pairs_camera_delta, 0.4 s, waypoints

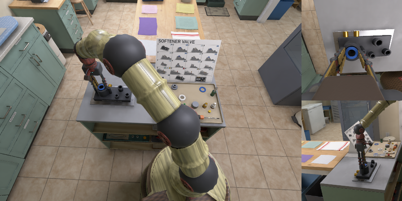R -319 -97 919, 0 52 85, 100 4 -2, 46. Camera 861, 0 -52 -86

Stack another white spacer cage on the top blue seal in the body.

position x=+0 y=+0 z=+0 rotation rx=-0.1 ry=-0.1 rz=+0.0 grip=+15
